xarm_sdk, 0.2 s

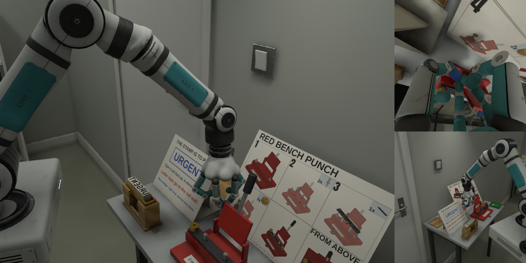R 593 35 112, 2 -15 -99, -2 -99 15, 14, tips 0 -32 147, 25 -8 108, 6 3 142, -5 3 142, -24 -8 107. Base. Camera 322 -639 687, 25 86 -44, 96 -27 2
arm.set_servo_cartesian([593.2, 35.1, 111.8, 171.2, -1.5, -0.9])
arm.set_gripper_position(74)
arm.move_thumb(0.0, -32.1, 147.4)
arm.move_index(25.5, -8.2, 108.3)
arm.move_middle(6.2, 2.7, 142.3)
arm.move_ring(-4.9, 3.1, 141.8)
arm.move_little(-24.1, -8.5, 107.2)
base.move(0.0, 0.0, 0.0)

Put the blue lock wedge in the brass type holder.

arm.set_servo_cartesian([565.1, 43.3, 116.6, 172.3, 2.2, 15.4])
arm.set_gripper_position(0)
arm.move_thumb(0.0, -24.7, 142.4)
arm.move_index(25.9, -7.9, 108.2)
arm.move_middle(-2.5, -4.1, 135.3)
arm.move_ring(4.7, -2.9, 134.7)
arm.move_little(-24.2, -8.5, 107.4)
base.move(-0.1, 0.0, 0.0)
